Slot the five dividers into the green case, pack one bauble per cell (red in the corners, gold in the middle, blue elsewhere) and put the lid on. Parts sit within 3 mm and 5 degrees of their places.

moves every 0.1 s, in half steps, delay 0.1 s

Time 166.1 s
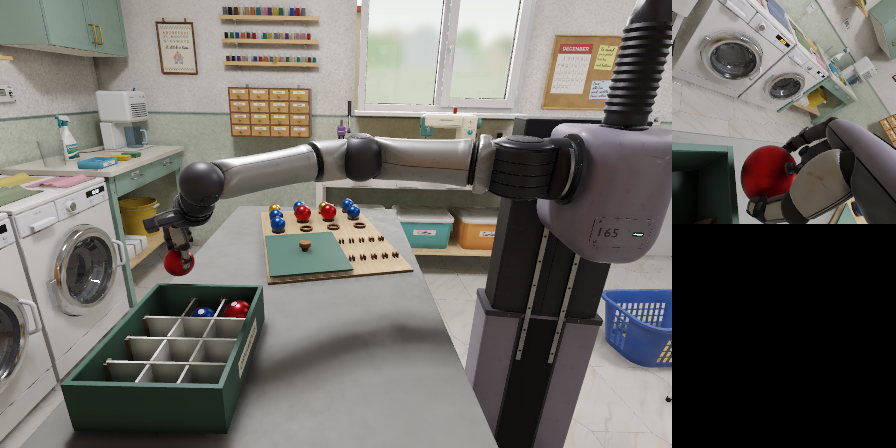C520 R427577409493599508431490572034t513507604i513571605m505537557r492535551e514530428

Rt499505500i501495500 B527504500
B521503500
B514502500
B506501500
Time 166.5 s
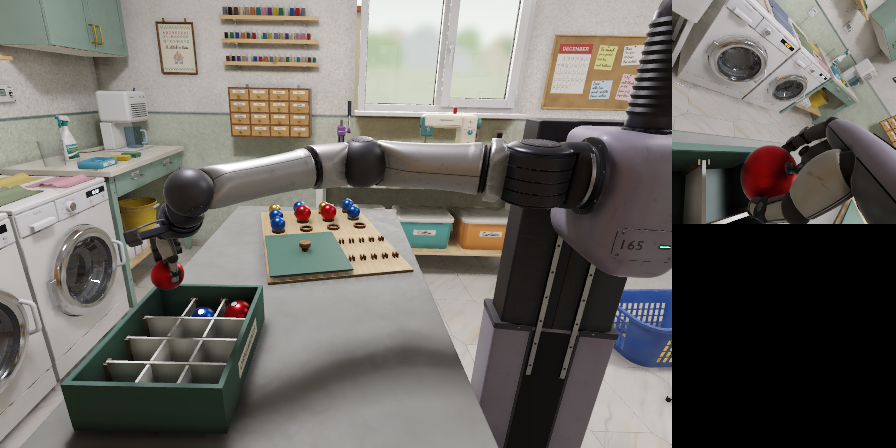C520 R427577398493599508431490572034t512507604i513571605m505537557r492535551e514530415

hold
hold
R499514509
R497532510
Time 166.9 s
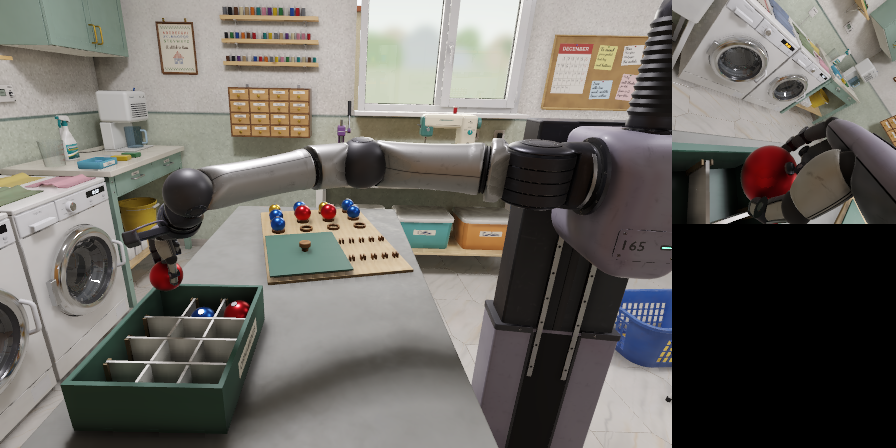C520 R427577397493599507431490572034t512507604i513571605m505537557r492535551e514530413

R497556510
R498572507
R500572504t502505500i500495500
R503564501
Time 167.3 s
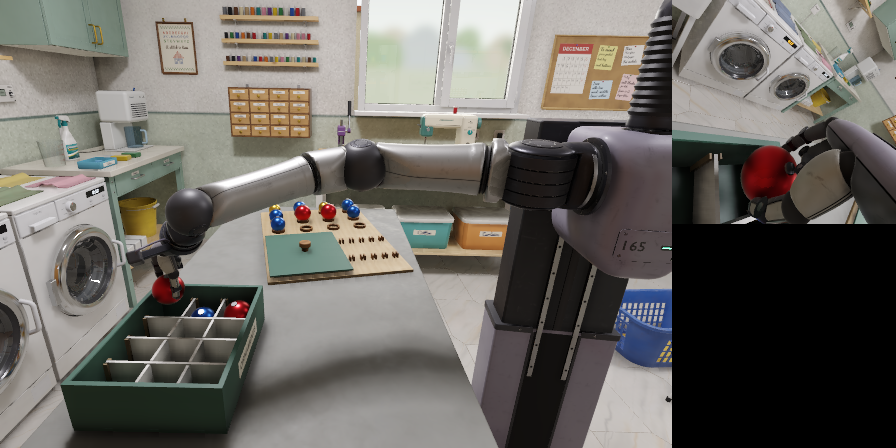C520 R426587399493599508431490572034t512507604i513571605m505537557r492535551e514531412

R502548499
R504534499t500504500i500496500
R502520499t499501500i500499500
Rt499499500i500501500
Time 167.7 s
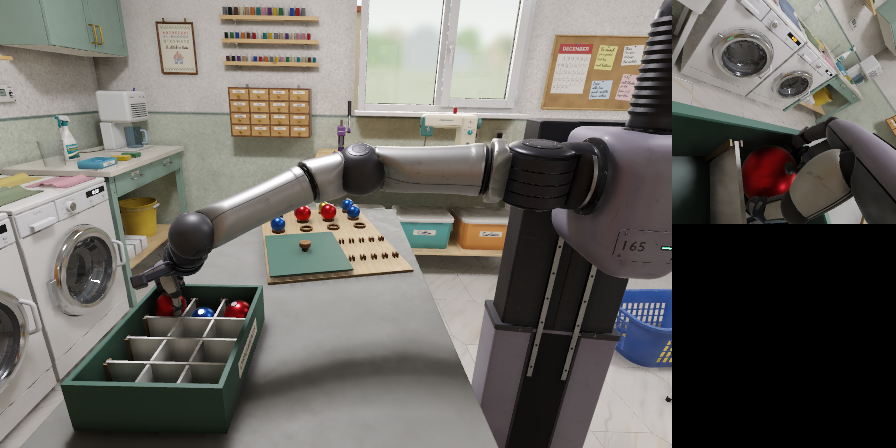C520 R426595399493599508431490572034t513507604i513571605m505537557r492535551e513532409

Rt499498500i500502500
Rt500498500i500503500
Rt500498500
hold
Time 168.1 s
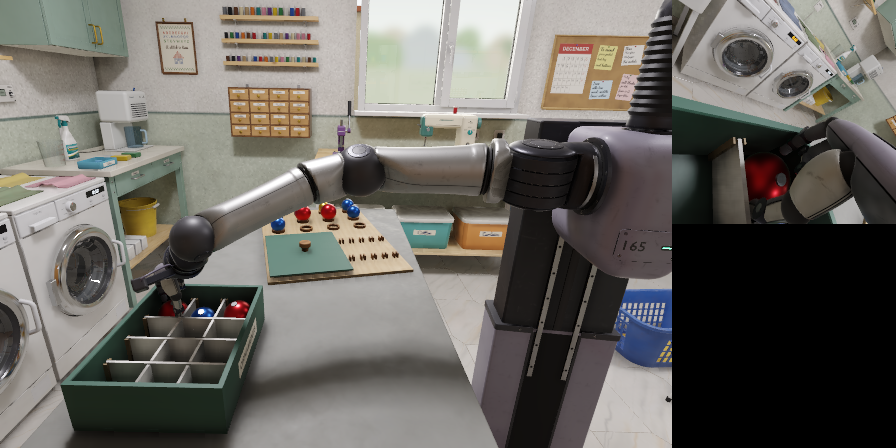C520 R426596399493599508431490572037t512505604i513572605m505537557r492535551e513533408

hold
Ri501503500
Rt500498500
hold
